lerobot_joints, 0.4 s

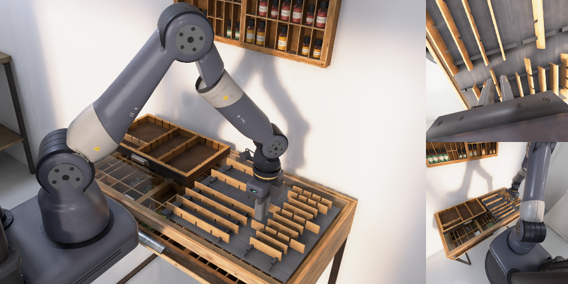R joints 38 49 89 0 42 -128, 423 -283 63, 0 0 -100, 100 -1 0, 17. Torso joints 506. Base. Camera -343 -670 780, 70 50 -51, 60 -80 3
{"j1.pos": 38.0, "j2.pos": 49.2, "j3.pos": 88.5, "j4.pos": 0.3, "j5.pos": 42.3, "j6.pos": -127.8, "grip.pos": 16, "t1.pos": 505.7, "forward.pos": 0.0, "left.pos": 0.0, "turn_left.pos": 0.0}

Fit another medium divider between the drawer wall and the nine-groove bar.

{"j1.pos": 43.4, "j2.pos": 52.2, "j3.pos": 82.8, "j4.pos": 0.0, "j5.pos": 44.8, "j6.pos": -132.9, "grip.pos": 16, "t1.pos": 505.8, "forward.pos": 0.0, "left.pos": -0.1, "turn_left.pos": 0.0}
